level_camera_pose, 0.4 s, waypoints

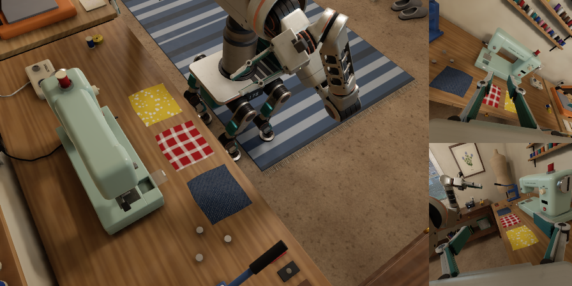R -253 746 1062, 39 12 -91, -92 10 -38, 144. L 83 678 634, -84 43 -33, -50 -38 78, 35. Camera 1014, 1 84 54, 100 -2 0
R437686515539512409408510462144 L521670408416543467450462578035

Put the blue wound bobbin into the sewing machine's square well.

L511699381439560448425477562032
